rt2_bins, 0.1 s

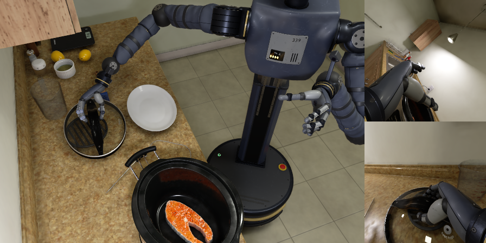R 372 -682 77, 63 31 -71, 54 -83 12, 45, tips 15 17 124, 21 77 126, 4 77 125, -12 78 121, -27 80 109. L 491 19 430, 53 -84 8, -82 -54 -19, 96, tips 15 12 123, 21 -106 124, 4 -106 125, -13 -107 122, -28 -104 102. Camera 1141 -123 1082, -63 -16 -76, -24 97 -1

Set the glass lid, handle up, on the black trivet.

0 128 128 132 128 128 128 89 128 121 128 128 135 128 128 135 128 128 135 128 128 134 127 128 128 128 128 128 128 0 128 128 128 128 128 128 128 128 128 128 128 128 128 128 128
